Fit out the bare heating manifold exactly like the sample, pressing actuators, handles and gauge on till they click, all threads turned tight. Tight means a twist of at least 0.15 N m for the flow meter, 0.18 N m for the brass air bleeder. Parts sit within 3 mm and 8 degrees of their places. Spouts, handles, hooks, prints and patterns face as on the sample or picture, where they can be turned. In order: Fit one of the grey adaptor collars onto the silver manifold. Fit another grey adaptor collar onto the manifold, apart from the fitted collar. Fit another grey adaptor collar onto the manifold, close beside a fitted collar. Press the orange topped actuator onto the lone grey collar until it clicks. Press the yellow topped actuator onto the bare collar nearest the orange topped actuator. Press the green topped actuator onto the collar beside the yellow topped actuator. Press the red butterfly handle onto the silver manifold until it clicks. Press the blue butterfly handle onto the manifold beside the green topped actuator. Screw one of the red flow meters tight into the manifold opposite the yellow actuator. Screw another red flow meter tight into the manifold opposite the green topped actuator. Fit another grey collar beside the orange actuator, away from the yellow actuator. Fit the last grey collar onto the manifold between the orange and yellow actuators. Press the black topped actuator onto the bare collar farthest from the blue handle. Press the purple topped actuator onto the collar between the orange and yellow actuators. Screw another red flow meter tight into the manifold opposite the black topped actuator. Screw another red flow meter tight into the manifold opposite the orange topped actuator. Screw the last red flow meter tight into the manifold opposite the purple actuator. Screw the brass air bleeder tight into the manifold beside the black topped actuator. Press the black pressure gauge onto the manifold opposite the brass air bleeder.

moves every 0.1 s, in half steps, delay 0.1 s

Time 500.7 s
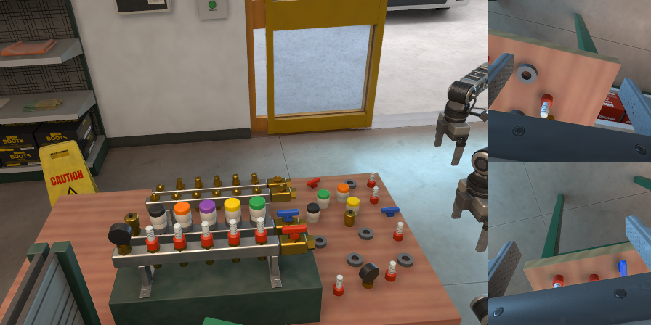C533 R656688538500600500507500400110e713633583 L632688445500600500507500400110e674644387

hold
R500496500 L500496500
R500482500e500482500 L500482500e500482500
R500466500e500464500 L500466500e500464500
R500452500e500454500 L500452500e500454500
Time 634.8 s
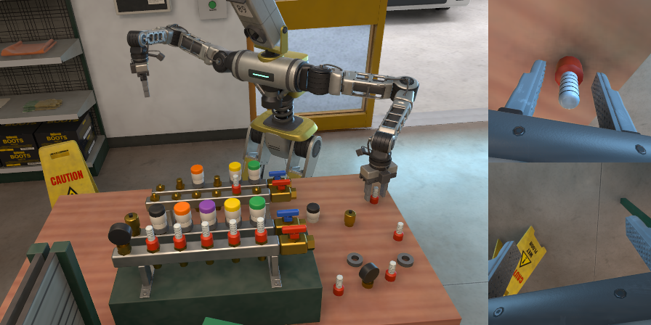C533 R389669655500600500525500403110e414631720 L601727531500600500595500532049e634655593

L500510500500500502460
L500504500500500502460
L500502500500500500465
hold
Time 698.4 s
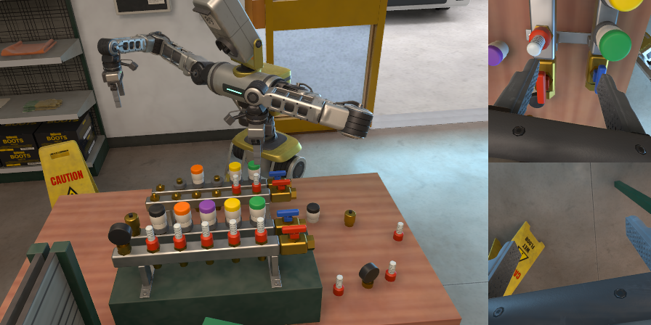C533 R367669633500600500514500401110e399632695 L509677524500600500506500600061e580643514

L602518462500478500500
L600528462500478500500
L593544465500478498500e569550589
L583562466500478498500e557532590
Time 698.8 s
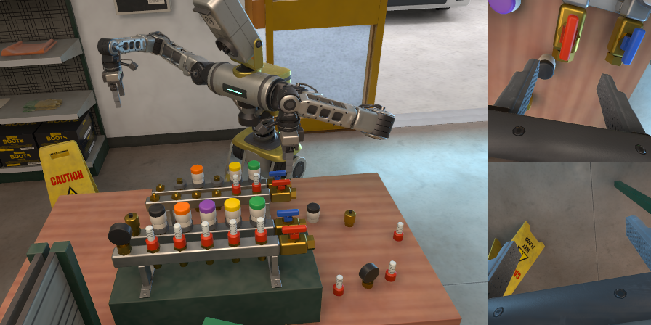C533 R367669633500600500514500401110e399632695 L530681516499600500490500599061e598654532

L567580472500480498500e548508587
L554590480498480498500
L535590486498482498500
L519584492500484498500
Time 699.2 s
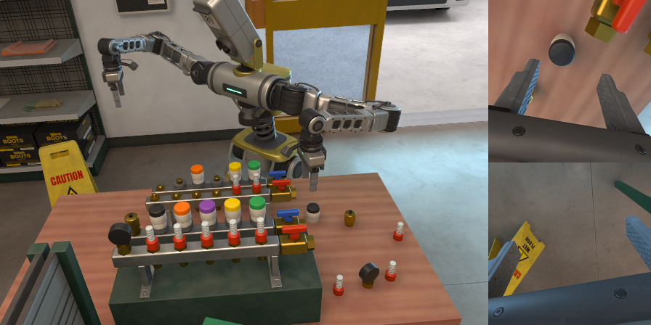C533 R367669633500600500514500401110e399632695 L544699511500600500474500597061e606655548

L508564497500490500500
L502540500498494500500
L500518500
L500506500
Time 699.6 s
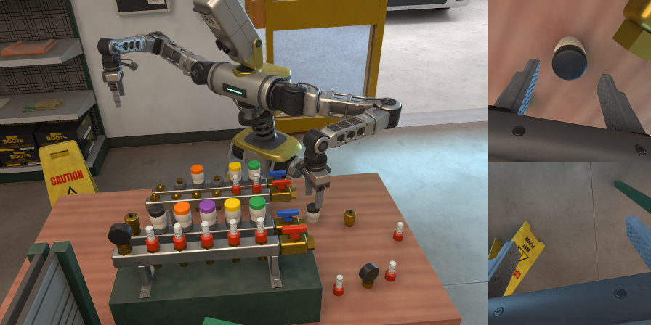C533 R367669633500600500514500401110e399632695 L546711511500600500468500595061e606653549

hold
L500500500
L500502500
L500516500
L500532500e500502498
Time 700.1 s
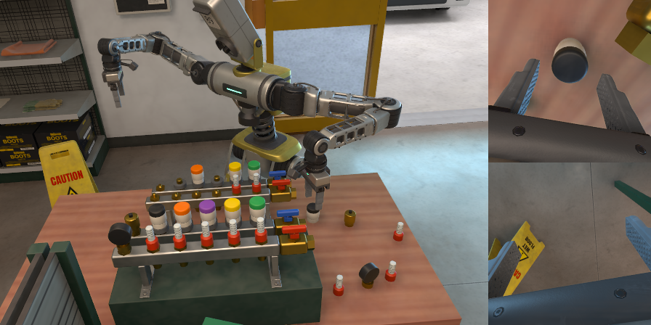C533 R367669633500600500514500401110e399632695 L546711511500600500468500595061e606653549

L500546500e500502496
L500552500e499498494
L500544502e497496492
L500532500e497502494
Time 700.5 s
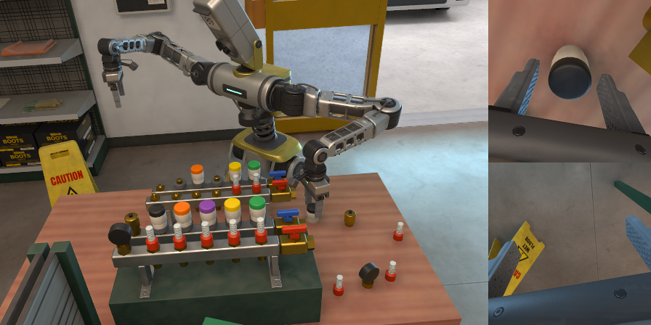C533 R367669633500600500514500401110e399632695 L546721511500600500468500595061e606653548

L500518500e502502500
L500508500500500502460
L500504500500500500460
L500502500500498500460
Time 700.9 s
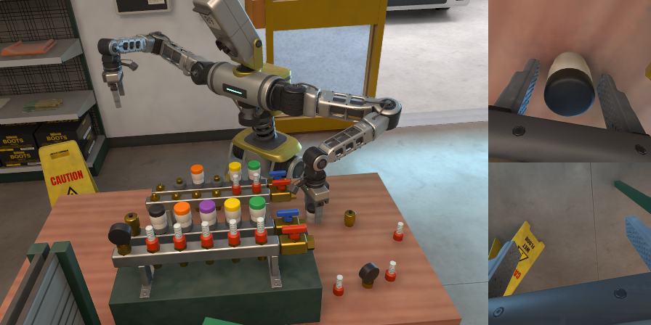C533 R367670633500600500514500401110e399632695 L546725511500600500468500595040e606653548

L500502500500500500490
L500502500500500500490
L500502500500500500490
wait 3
L500482500
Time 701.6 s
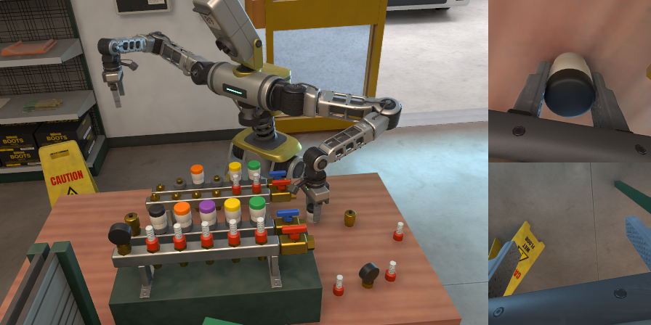C533 R367670633500600500514500401110e399632695 L546725511500600500468500595040e606653548

L500456500
L498424500
L494402503e500506504
L486392504e495512489
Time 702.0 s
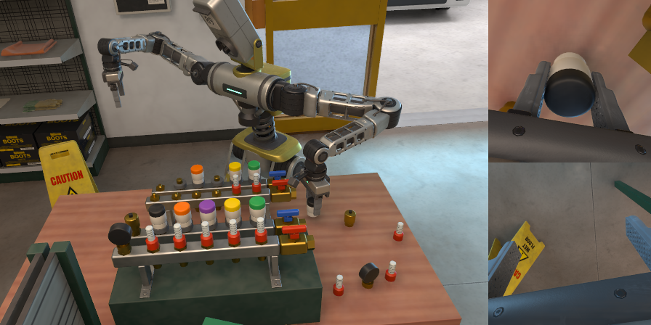C533 R367669633500600500514500401110e399632695 L545713511500600500468500595040e606654550

L476390505e486508465
L463394508e475494442
L449404514e463488424
L432416518
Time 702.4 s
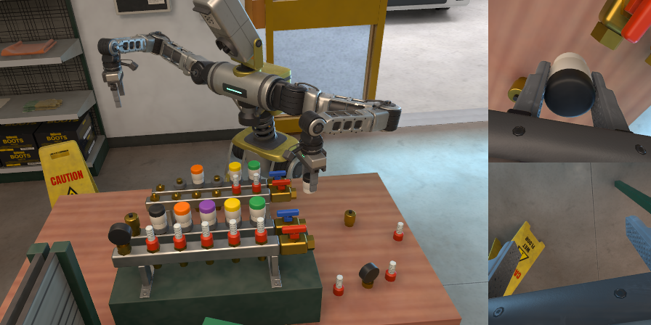C533 R367669633500600500514500401110e399632695 L539690512500600499468501595040e602654539

L416430520
L404450523
L396468526
L393482529
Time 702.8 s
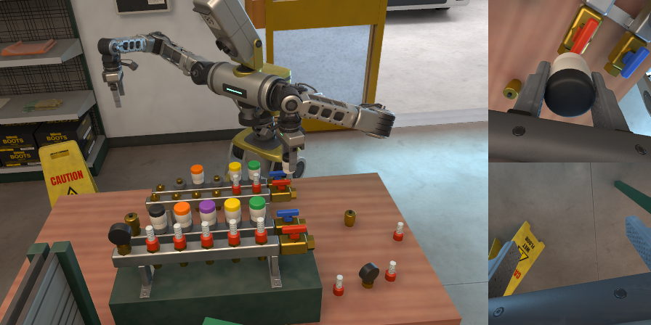C533 R367669633500600500514500401110e399632695 L521677517500600500468501595040e585646518

L391488529
L390492527e386464441
L390492527e384466453
L392492527e383470465
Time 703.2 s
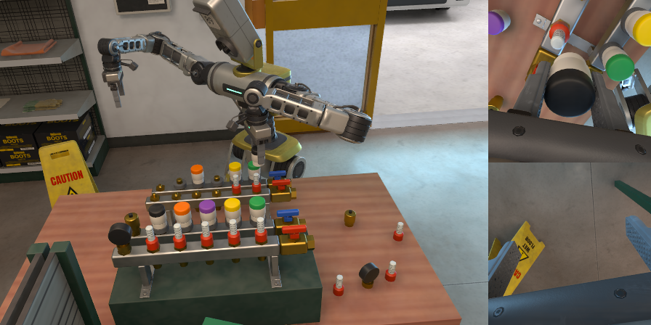C533 R367669633500600500514500401110e399632695 L497674522501600500468500595040e561639504

L391494529e383470477
L390492527
L390492527
L390496527
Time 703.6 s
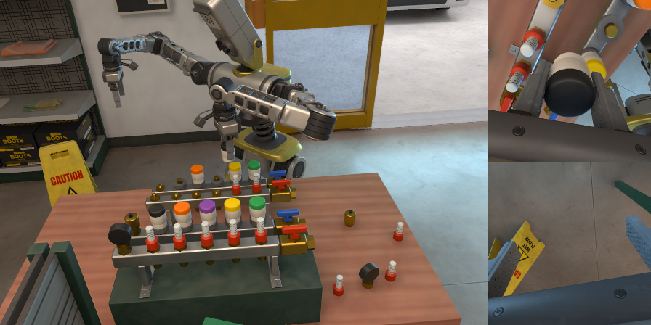C533 R367669633500600500514500401110e399632695 L474673528501600500468500595040e535633500

L390500527
L392508525500502502500
L396522524
L406546521
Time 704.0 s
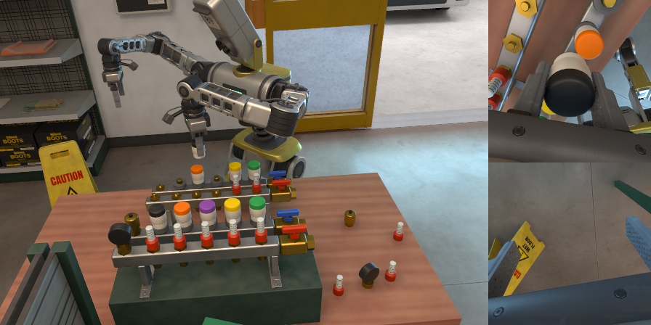C533 R367669633500600500514500401110e399632695 L450674534500600500468500595040e512632505

L421566517
L449580510
L474584503
L492568499
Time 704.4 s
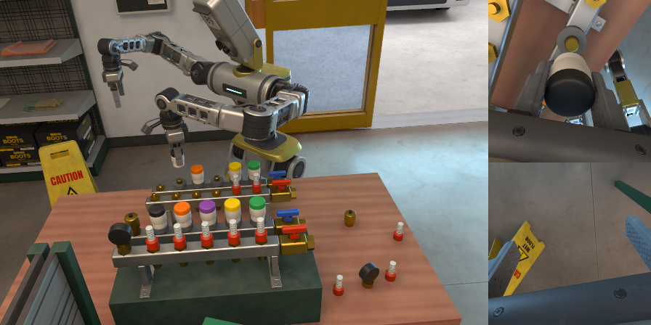C533 R367670633500600500514500401110e399632695 L436688537500600500468500595040e501639508

L500544498
L502520498
hold
hold
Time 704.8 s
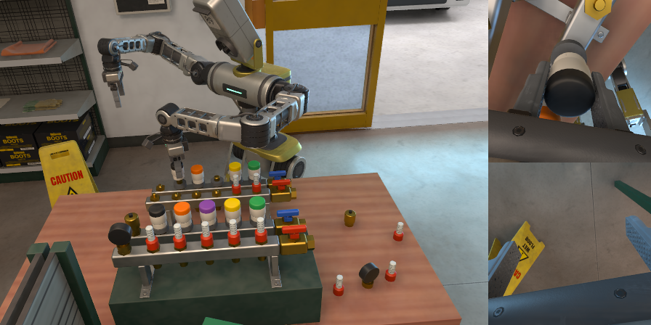C533 R367669633500600500514500401110e399632695 L435696537500600500468500595040e501642507

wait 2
L500502498
L500508498
L500510500
L500510500
L500510500
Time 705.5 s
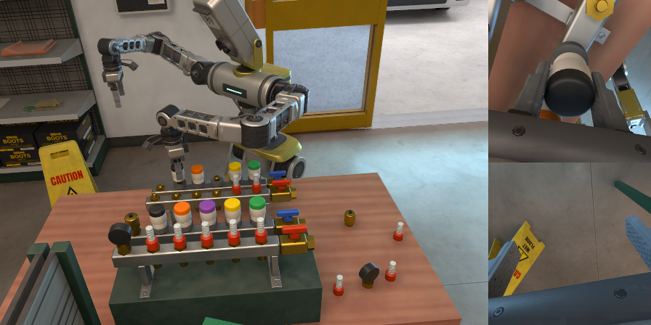C533 R367669633500600500514500401110e399632695 L435698537500600500468500595040e501643507

L500512500
L500514500
L500512500
L500508500
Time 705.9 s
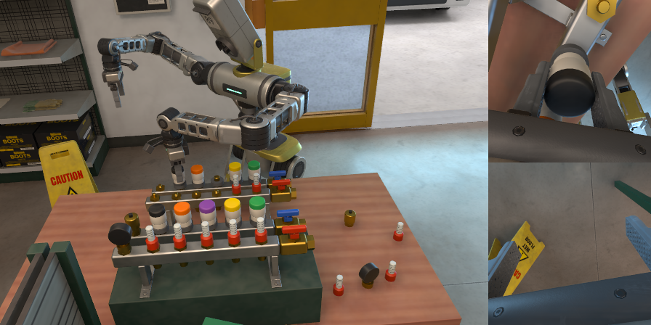C533 R367669633500600500514500401110e399632695 L435701537500600500468500595040e501645507

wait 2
L500508500
L500516500
L500526500
L500534500
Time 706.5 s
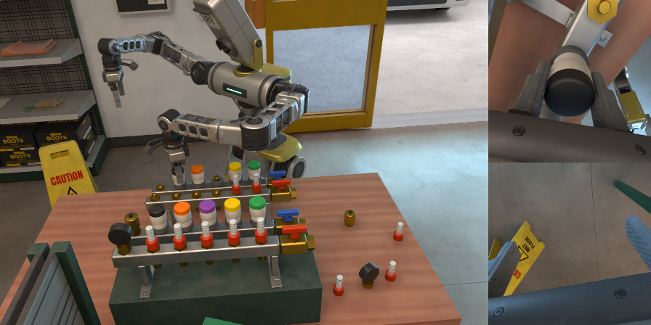C533 R367669633500600500514500401110e399632695 L435701537500600500468500595040e501645507

L500536498
L500540498
L500542498
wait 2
L500528500
L500514500
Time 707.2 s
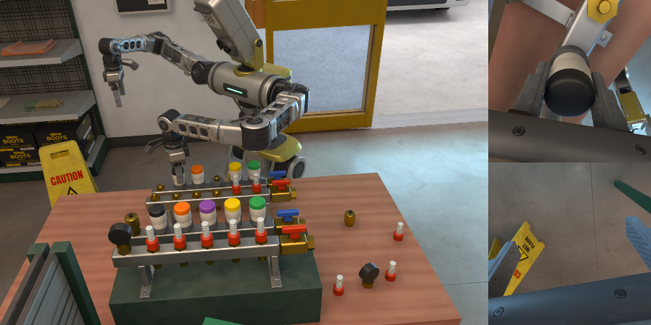C533 R367669633500600500514500401110e399632695 L435701537499600500468500595040e501645507

L500504500
L500496500
L500494500
Le498486502
